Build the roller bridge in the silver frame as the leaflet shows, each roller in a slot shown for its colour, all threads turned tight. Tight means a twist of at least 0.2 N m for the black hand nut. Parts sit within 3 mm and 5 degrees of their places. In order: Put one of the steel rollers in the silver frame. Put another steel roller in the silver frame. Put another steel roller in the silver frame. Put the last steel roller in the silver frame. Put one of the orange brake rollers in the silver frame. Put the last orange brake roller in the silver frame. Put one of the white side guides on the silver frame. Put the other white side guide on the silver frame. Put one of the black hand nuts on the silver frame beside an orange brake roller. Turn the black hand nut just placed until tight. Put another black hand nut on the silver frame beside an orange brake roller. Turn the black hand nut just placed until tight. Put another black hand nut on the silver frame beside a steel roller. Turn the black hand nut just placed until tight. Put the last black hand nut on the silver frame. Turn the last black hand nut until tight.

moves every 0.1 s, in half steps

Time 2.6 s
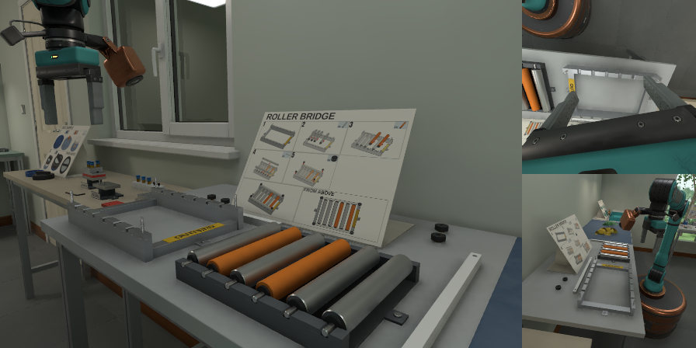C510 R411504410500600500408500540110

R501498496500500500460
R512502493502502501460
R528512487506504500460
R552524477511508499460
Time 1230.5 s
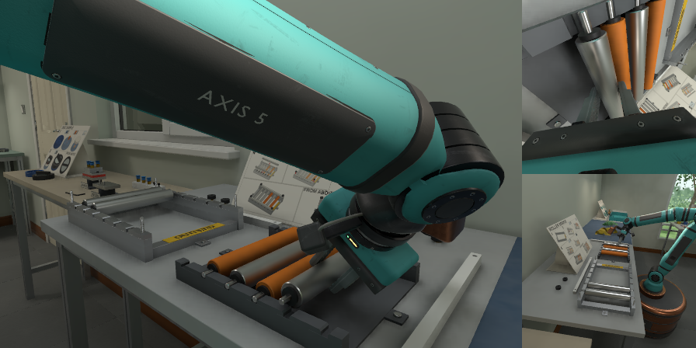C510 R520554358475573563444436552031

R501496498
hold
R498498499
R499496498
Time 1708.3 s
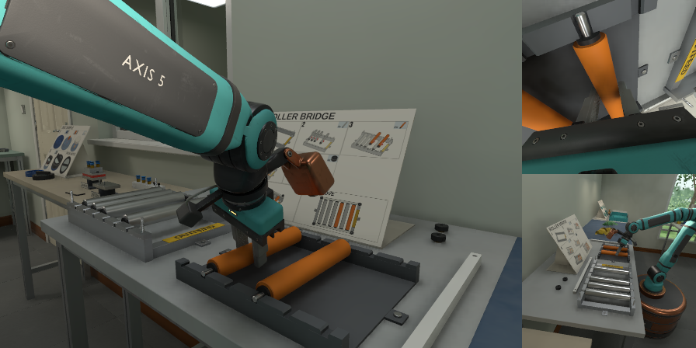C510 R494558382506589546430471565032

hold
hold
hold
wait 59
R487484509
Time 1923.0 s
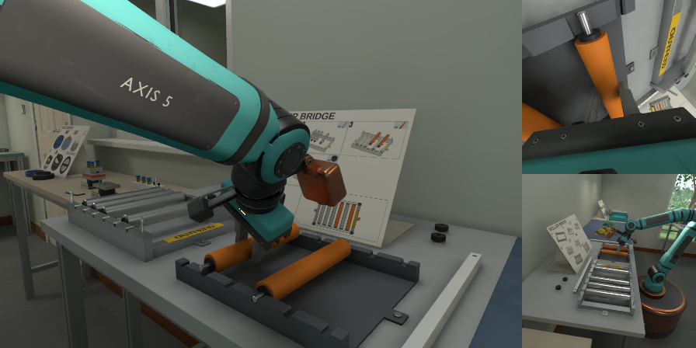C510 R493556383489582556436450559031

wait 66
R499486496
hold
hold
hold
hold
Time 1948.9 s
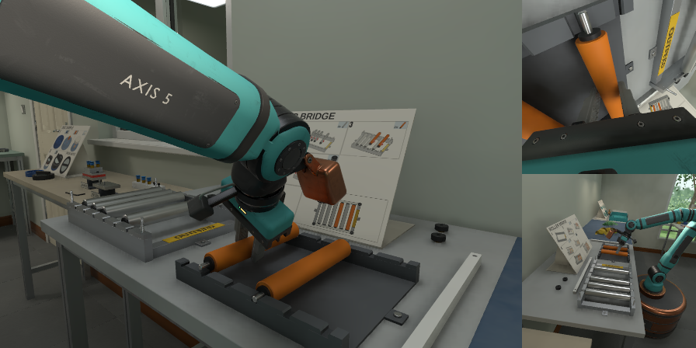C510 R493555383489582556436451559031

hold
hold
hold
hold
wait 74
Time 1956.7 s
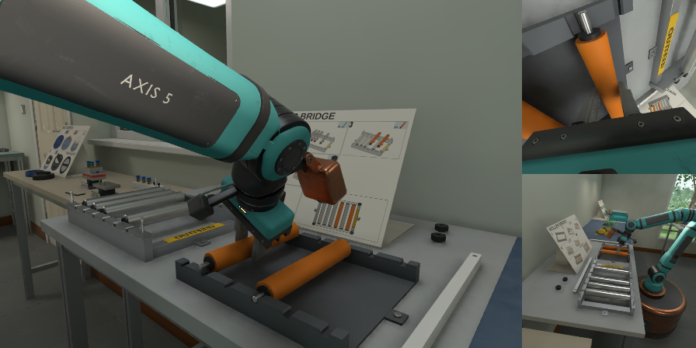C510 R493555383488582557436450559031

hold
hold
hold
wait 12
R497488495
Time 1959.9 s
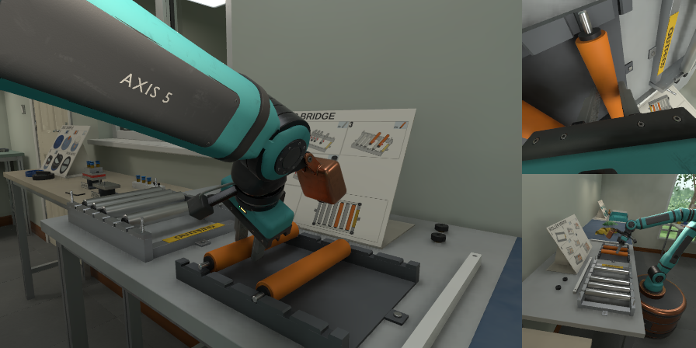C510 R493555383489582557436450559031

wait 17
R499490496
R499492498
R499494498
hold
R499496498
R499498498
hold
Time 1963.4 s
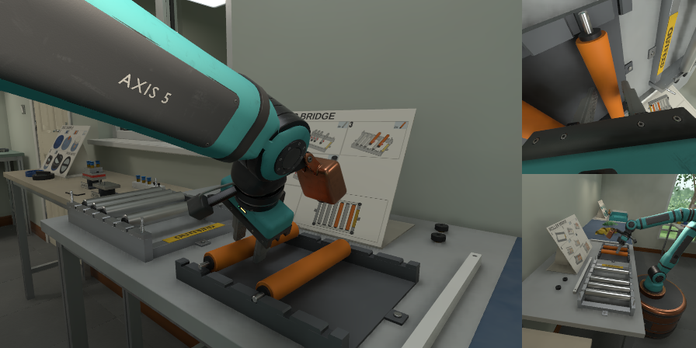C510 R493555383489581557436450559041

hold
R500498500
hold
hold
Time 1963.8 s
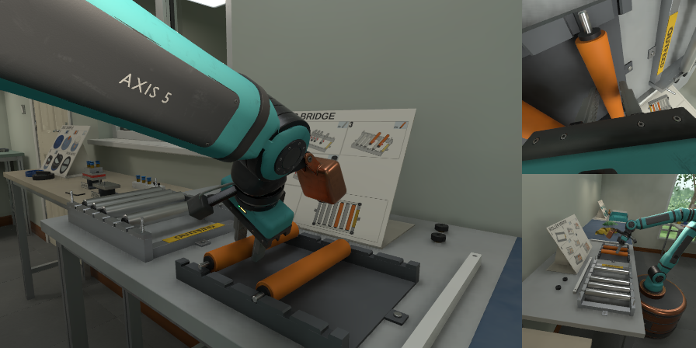C510 R493555383489582557436450559035

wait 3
R496504501503500503500
R493508502506498508500
R493510504508498510500
R495508505506498508500
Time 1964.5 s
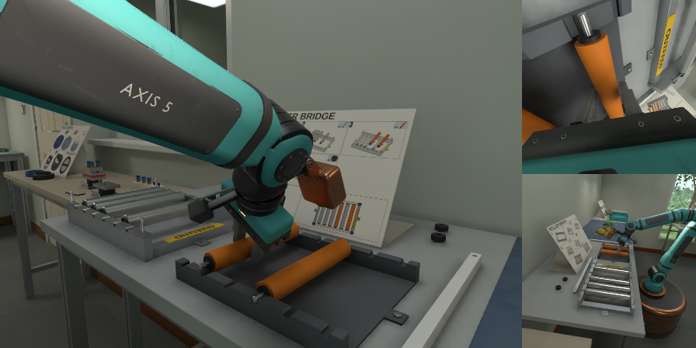C510 R492556384485580559438446557035

R497506503505500505500
hold
hold
R499498498
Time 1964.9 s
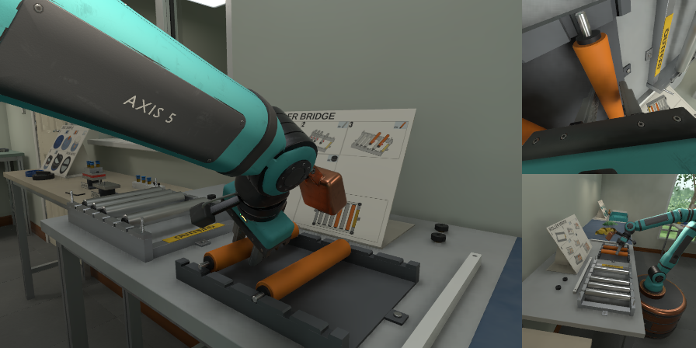C510 R492557385484578560439444556035

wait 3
R499498498500500500465
hold
hold
R500498500
hold
hold
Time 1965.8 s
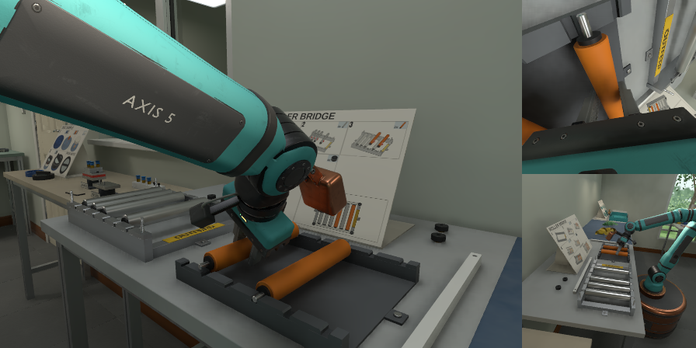C510 R492557384484578560439444556031

hold
hold
hold
hold
R499496498
R499494498
R499492498
R499490496
R499488496
R499486496
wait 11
R499484496
hold
hold
hold
hold
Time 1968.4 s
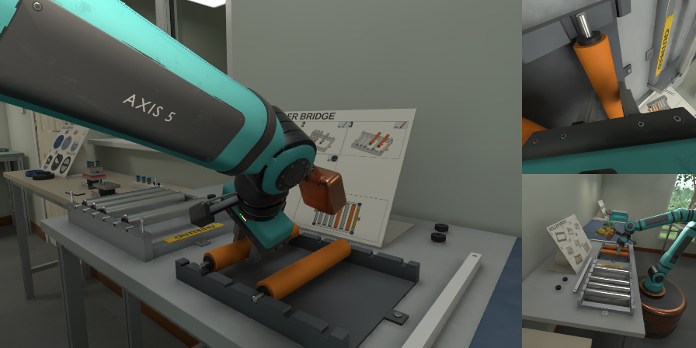C510 R491557384484579560439444557031

hold
hold
hold
hold
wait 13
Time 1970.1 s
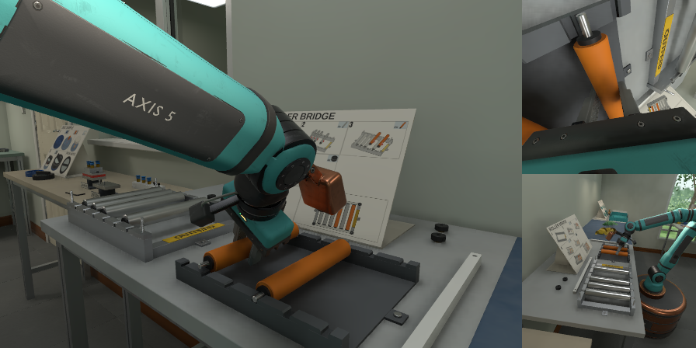C510 R491557384484579560439444557031

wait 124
R499486496
hold
hold
hold
hold
hold
hold
hold
hold
hold
hold
hold
hold
hold
hold
hold
hold
hold
hold
hold
hold
hold
hold
hold
hold
hold
hold
hold
hold
hold
hold
hold
hold
hold
hold
hold
hold
hold
hold
hold
hold
hold
hold
hold
hold
hold
hold
hold
hold
hold
hold
hold
hold
R499486496
hold
hold
hold
hold
hold
hold
hold
hold
hold
hold
hold
hold
hold
hold
hold
hold
R500484494
hold
hold
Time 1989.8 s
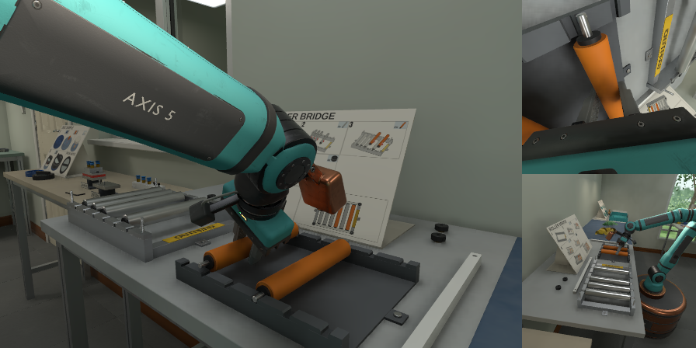C510 R492557384484579560439444556031

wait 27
R499484496
hold
hold
hold
hold
hold
hold
hold
hold
hold
hold
hold
hold
hold
hold
hold
hold
hold
hold
hold
hold
hold
hold
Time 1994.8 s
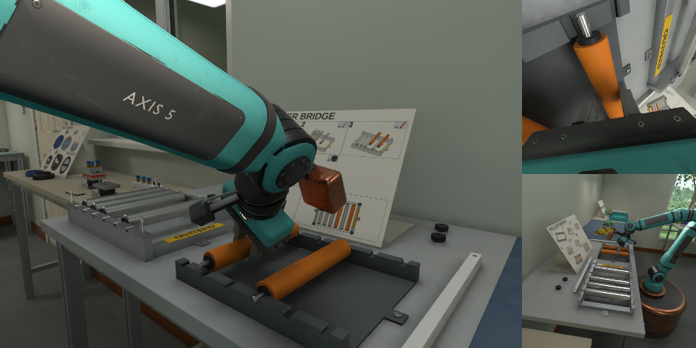C510 R492557384484579560439444557031

hold
hold
hold
hold
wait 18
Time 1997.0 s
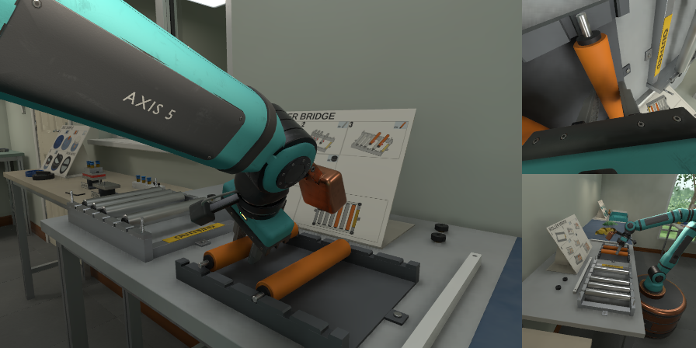C510 R492556384484579560439444556031

hold
hold
hold
hold
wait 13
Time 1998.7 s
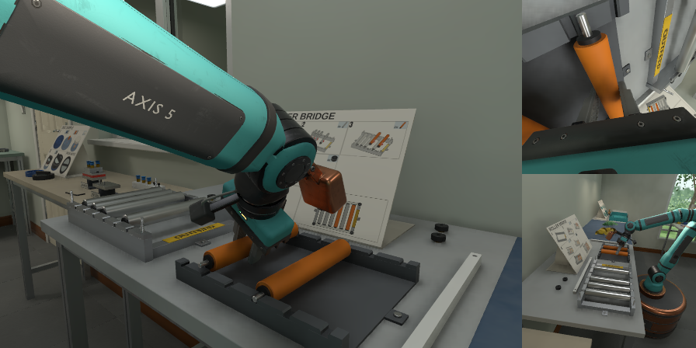C510 R492556384484579560439444556031

hold
hold
hold
hold
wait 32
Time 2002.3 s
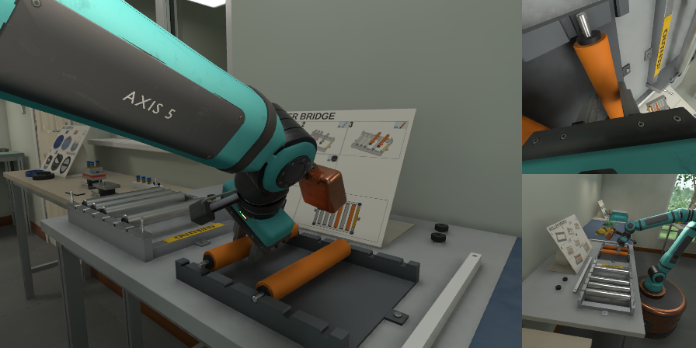C510 R492556384484579560439444556031

hold
hold
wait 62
R501486496
hold
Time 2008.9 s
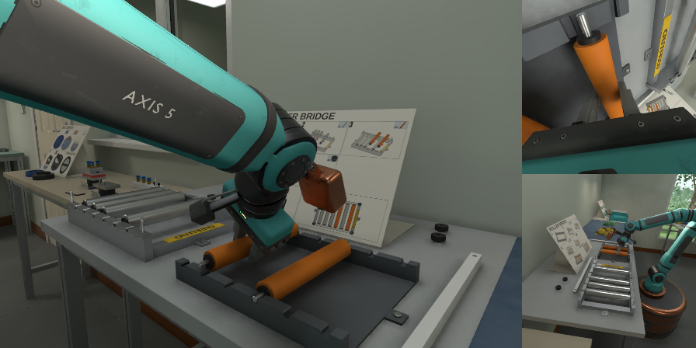C510 R492556384484578560439444556031

hold
hold
hold
hold
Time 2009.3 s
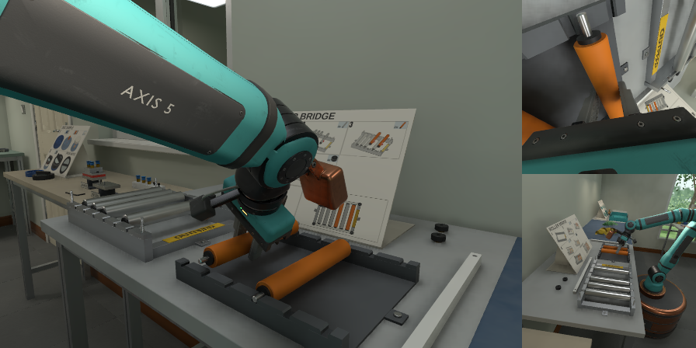C510 R492555384483578560439444556031

hold
hold
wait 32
R499476498
R496454501
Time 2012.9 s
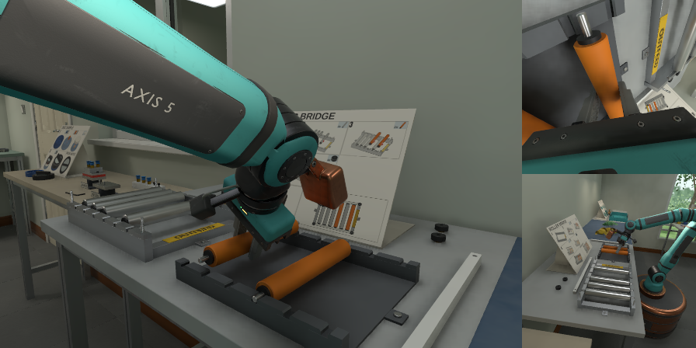C510 R492554384483578560439444556031

R485436510499500498500
R469432521497498497500
R445438541493498494500
R426448559492498492500
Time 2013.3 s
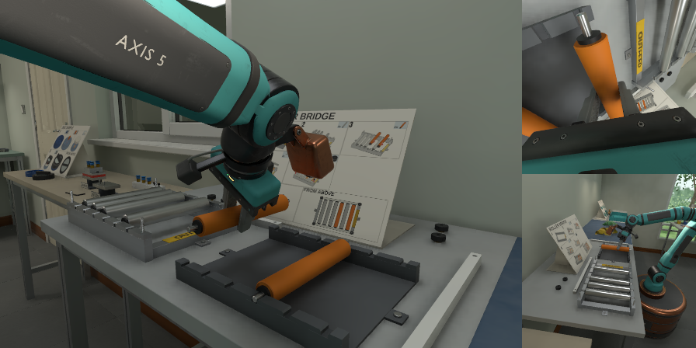C510 R486543389485581557438447558031

R410458571488500491500
R404464577489500489500
R401470581485498488500
R398474584483498485500
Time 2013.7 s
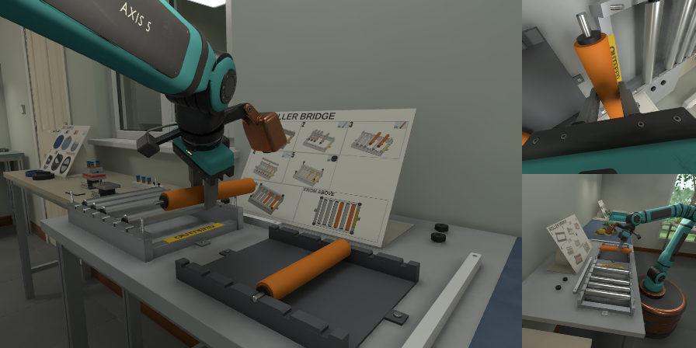C510 R470538402492586550434457562031

R399484588480498482500
R399492588479498480500
R401500589475498477500
R403506590473498476500
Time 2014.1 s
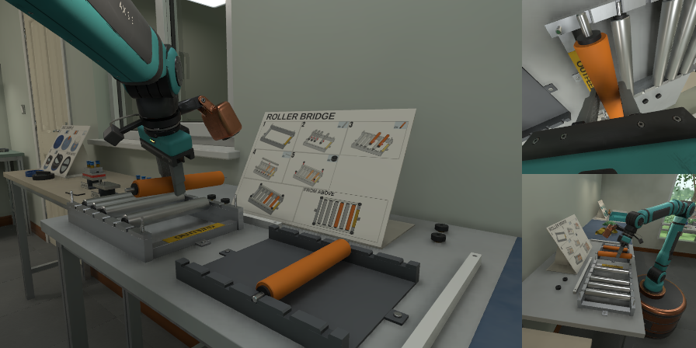C510 R453537418503593538429475566031

R405510588473498476500
R410512585473498476500
R425522569479500480500
R442534553483500485500
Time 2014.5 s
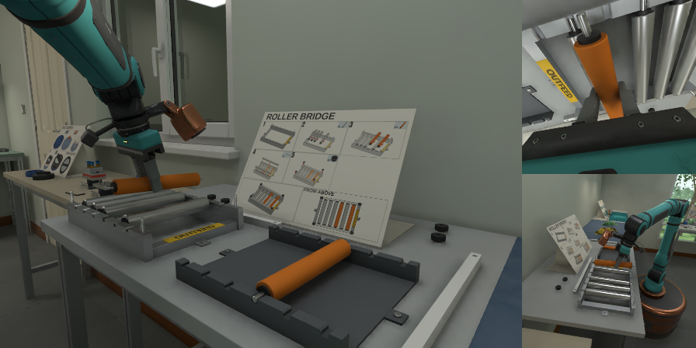C510 R438540432516596523427496568031

R467542530490500491500
R484540514
R495528503
hold
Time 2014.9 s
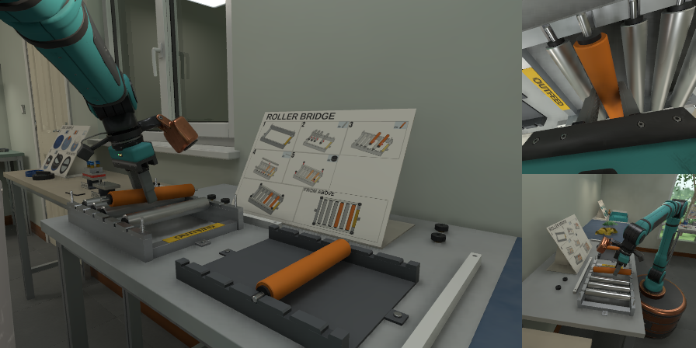C510 R435547435518596520427500568031

hold
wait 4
R503494497
hold
hold
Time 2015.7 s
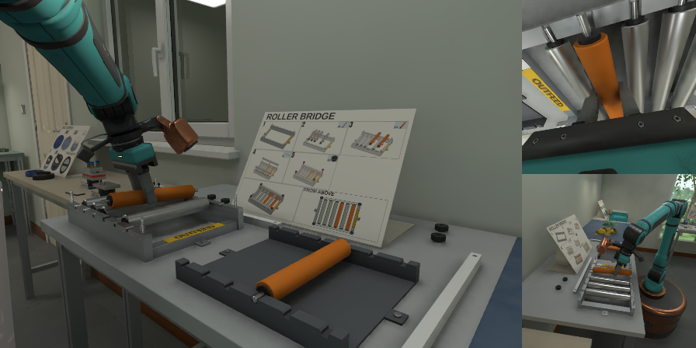C510 R435547435518596520427500568031

hold
R501506498
R502516501501500498500
R504518501
R505514504
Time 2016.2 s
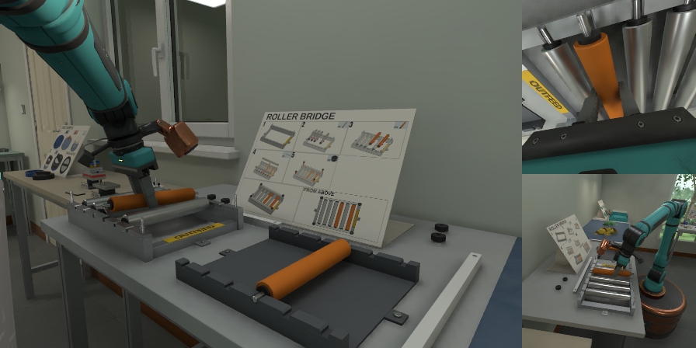C510 R435550435519596520427500568031

R505506504
R507502504502498499500
R506504502
R504506499505500497500
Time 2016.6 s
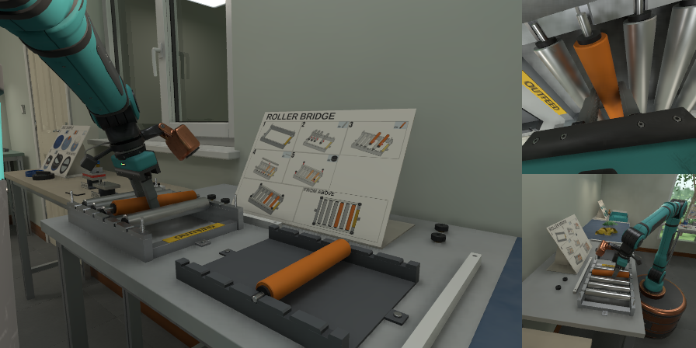C510 R436552436519596521426500567031

R502510499505500495500
R502512499505500495500
R501512498505500495500
R499510498505500497500
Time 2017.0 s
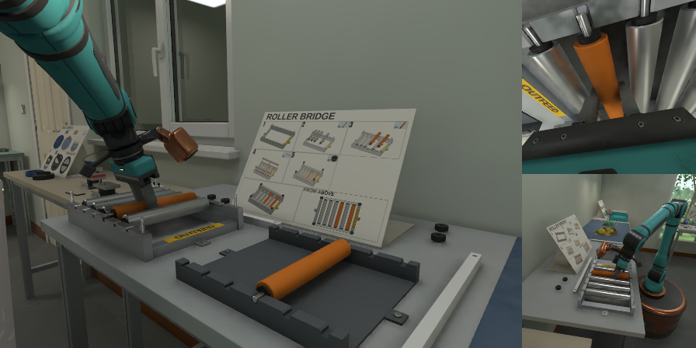C510 R436554436522595524426500568031

R499506496505500497500
R499500496502500499500
hold
hold
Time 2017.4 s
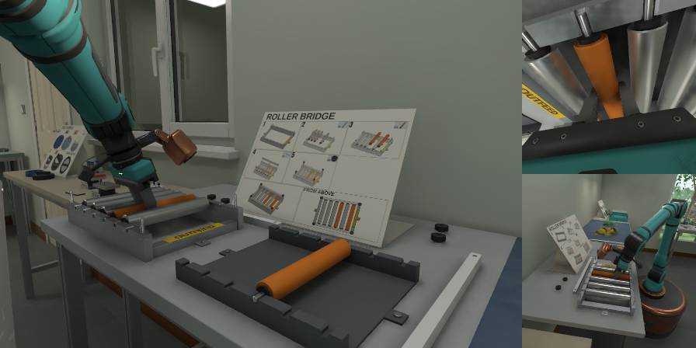C510 R436555436523594525426500568031

hold
R502498499500500500510
R502498499500500500506
hold
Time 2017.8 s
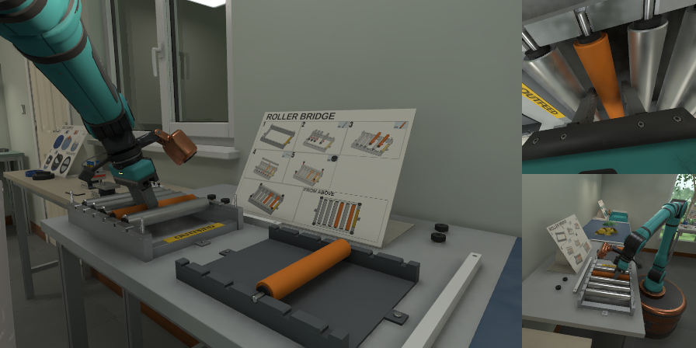C510 R436555436523594525426500568037

hold
hold
hold
R496478491
R494458484
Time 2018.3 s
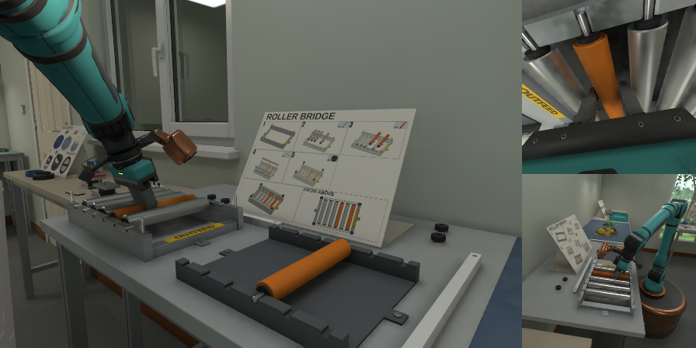C510 R435555436523594525426500568037

R498440470502500501500
R512440458503500503500
R537452440505500504500
R562468424507500506500
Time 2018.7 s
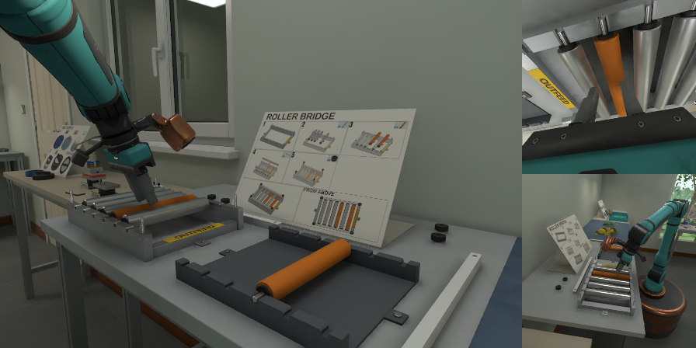C510 R437546430522594526426498567037

R583484411507500506500
R592490407509500506500
R595492404509500506500
R595490402509502506500
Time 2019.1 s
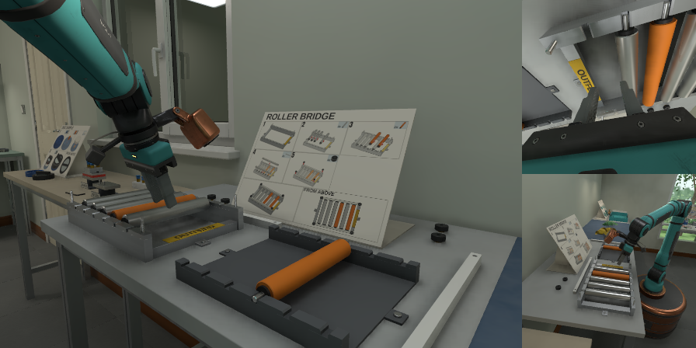C510 R452544415518593531426492567037

R596490400509502506500
R595492402509502506500
R595492402509500506500
R595492402507500506500
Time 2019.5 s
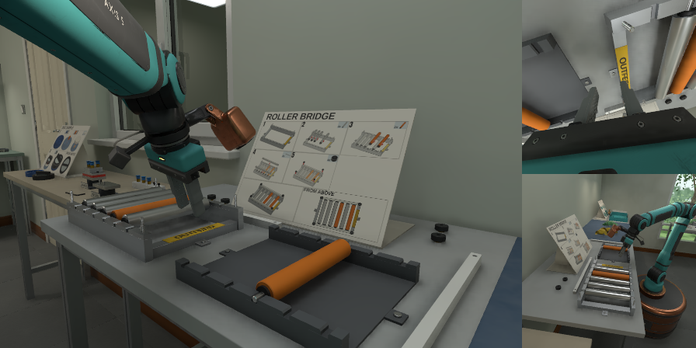C510 R468543398513593535427485567037

R595492402507500504500
R595492404507500504500
R590492406509500505500
R587492410509502506500
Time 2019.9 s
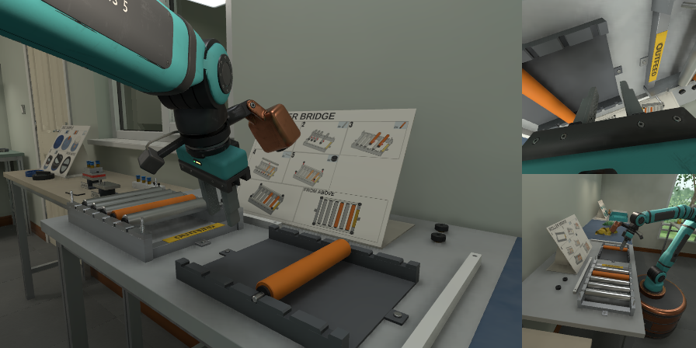C510 R485541382510591540428479566037

R581492414507502504500
R580492418505502504500
R577494422505500504500
R576498426505500504500
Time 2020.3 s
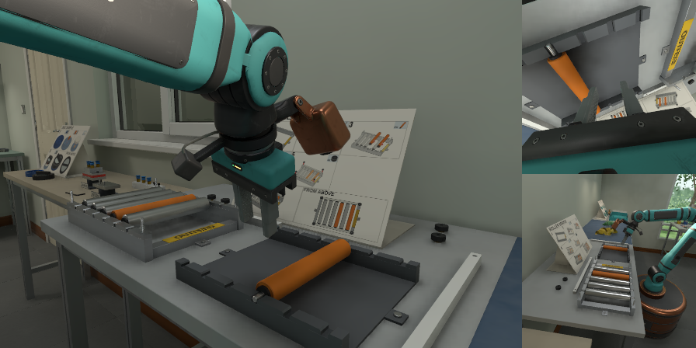C510 R499540367507589544429473565037

R574504433505500504500
R563520453505502504500
R551536474
R530546498
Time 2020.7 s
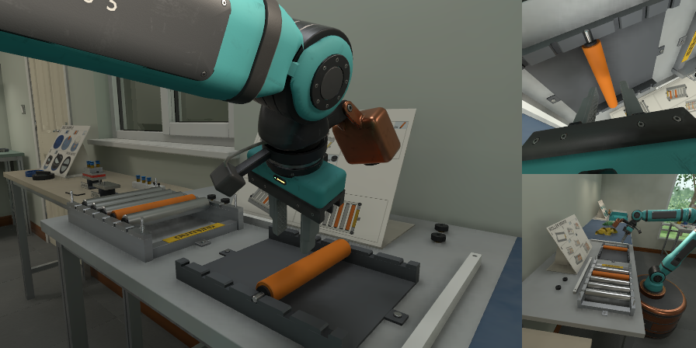C510 R509543358504588547430469564037

R516542509500500500500
R506526510
hold
hold
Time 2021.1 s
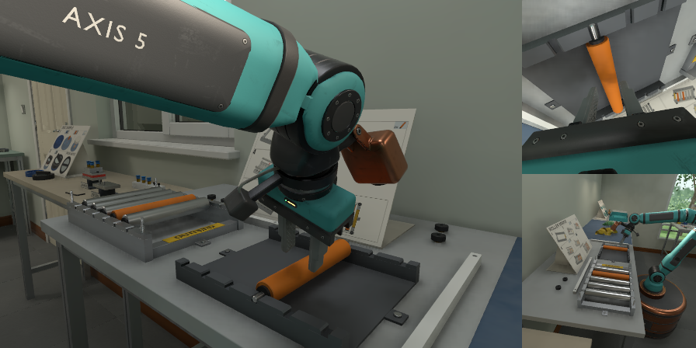C510 R512549360504588547430469564037

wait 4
R500498500
hold
hold
hold
R500514506
R500528515
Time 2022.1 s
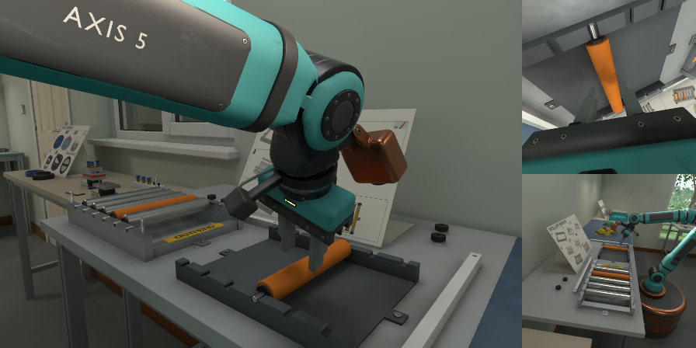C510 R512549360504588547430469564037

R501540521
R502542523
R502540521
R501536519
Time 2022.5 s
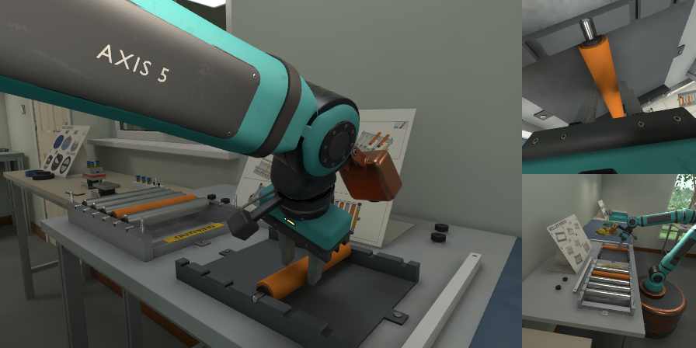C510 R512557364504588547430469564037

R501522511
R501510504500500500500
hold
hold
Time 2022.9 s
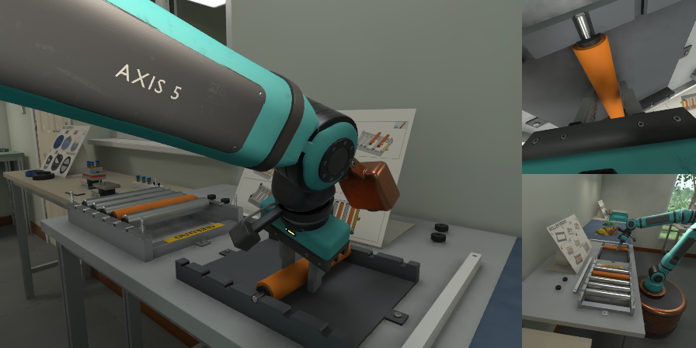C510 R512560366504588547430469564037

R499498498500500500462
hold
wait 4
R498496499
R496494501
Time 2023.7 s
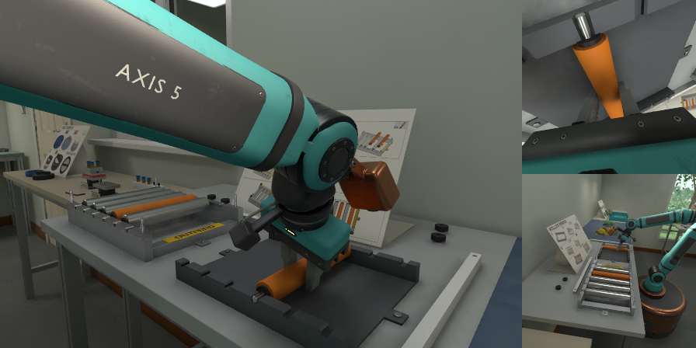C510 R512560366504588547430469564031

R495492503
R493490504
R493488504
R490486506
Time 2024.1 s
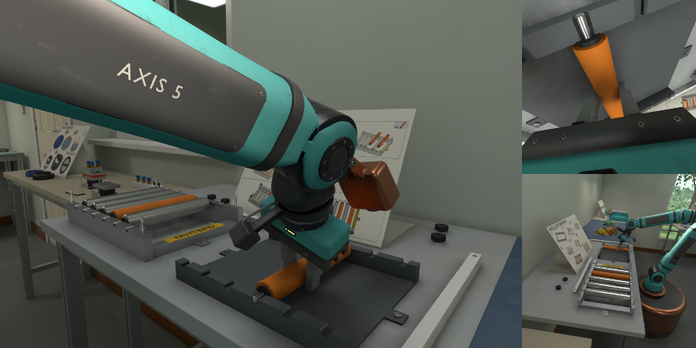C510 R512560366505588547430469565031

hold
hold
hold
hold
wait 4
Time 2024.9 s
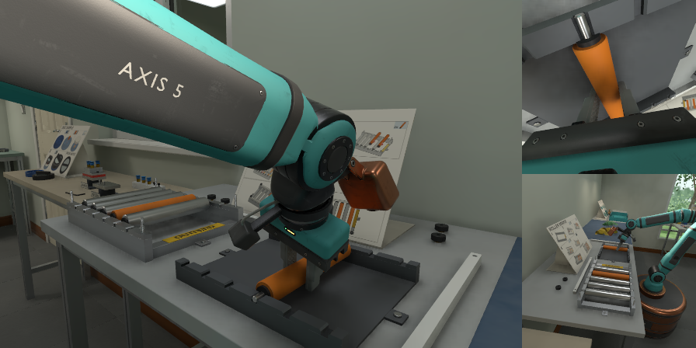C510 R512560366505588546430470565032

R490484506
hold
hold
R490482508
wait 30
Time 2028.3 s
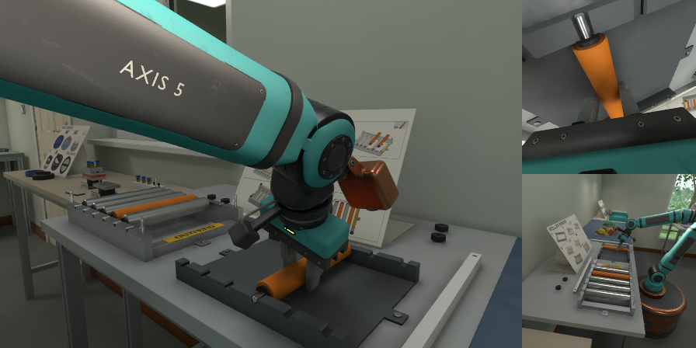C510 R512560366505589546430470565032

hold
hold
hold
hold
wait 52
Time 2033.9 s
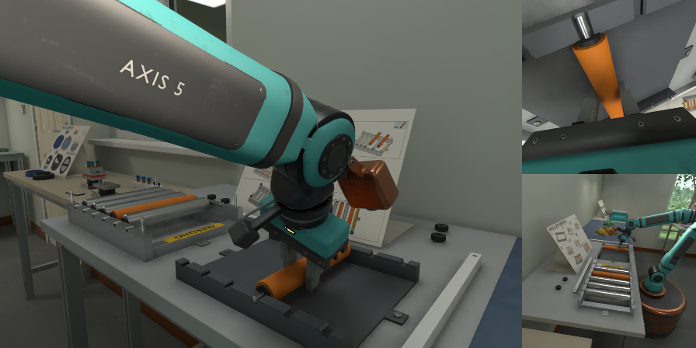C510 R512559366505589546430470565032

hold
hold
hold
hold
hold
hold
hold
hold
hold
hold
hold
hold
hold
hold
hold
hold
R488482507
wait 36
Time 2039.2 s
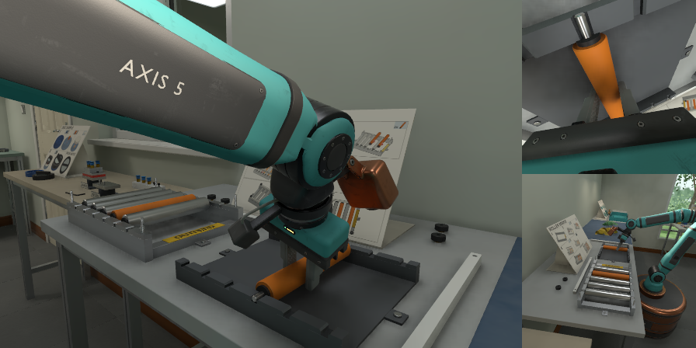C510 R512559366505589546430470565032

hold
hold
hold
hold
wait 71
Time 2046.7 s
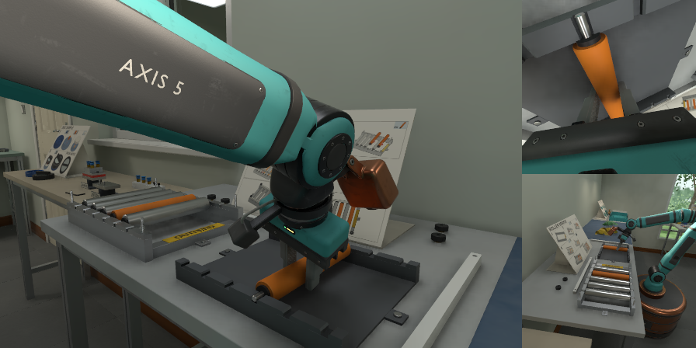C510 R512559366505589546430470565032

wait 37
R487482509
hold
hold
hold
hold
hold
hold
hold
hold
hold
hold
hold
hold
R489482509
hold
hold
hold
hold
hold
hold
hold
hold
hold
hold
hold
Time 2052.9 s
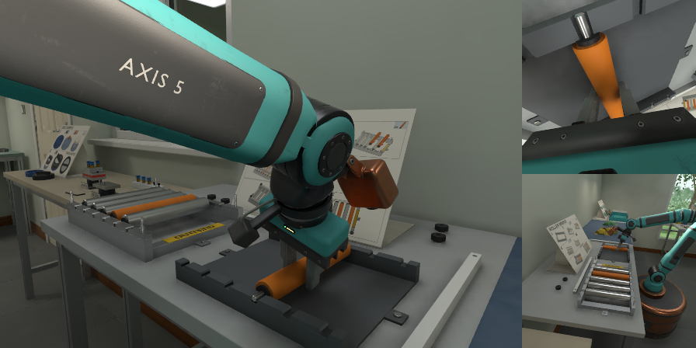C510 R512559366505589546430471565032

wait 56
R487482509
hold
hold
R488480507
hold
hold
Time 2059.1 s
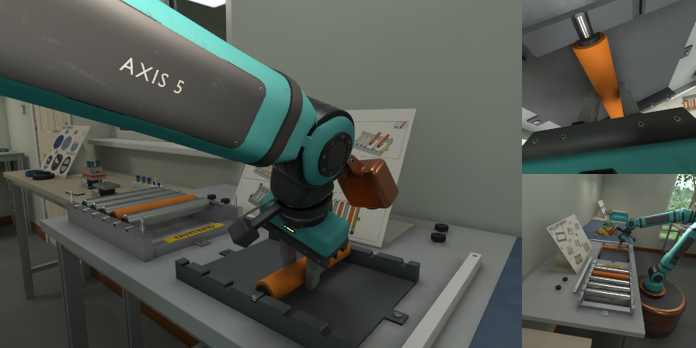C510 R512559366505589546430470565032

hold
hold
hold
hold
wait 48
